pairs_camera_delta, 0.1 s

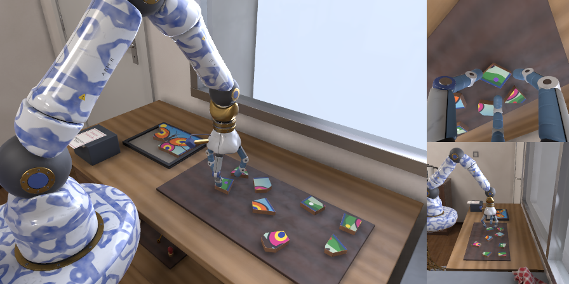R 29 91 880, 1 86 52, 33 -49 80, 62, tips 0 -39 146, 34 19 146, -34 20 146. Base. Camera 576, -2 -86 -51

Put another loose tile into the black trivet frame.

position x=+3 y=+5 z=+0 rotation rx=-0.5 ry=-1.0 rz=-1.2 grip=-1 thumb thumb_x=+0 thumb_y=+0 thumb_z=+0 index index_x=+0 index_y=+0 index_z=+0 middle middle_x=+0 middle_y=+0 middle_z=+0
